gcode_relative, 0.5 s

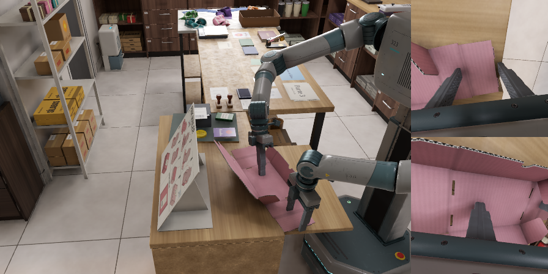R 655 -32 16, 5 38 -92, -2 93 38, 0. L 651 221 15, 0 -6 -100, 6 100 -6, 81. Base. Camera 1201 866 938, -26 -77 -58, -94 33 -1

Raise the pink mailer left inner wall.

T1 G91 G1 X0.0 Y0.0 Z0.0 A0.0 B0.0 C0.0 S0.1
T2 G91 G1 X-1.8 Y-6.4 Z4.1 A-0.1 B-6.7 C-0.2 S80.4
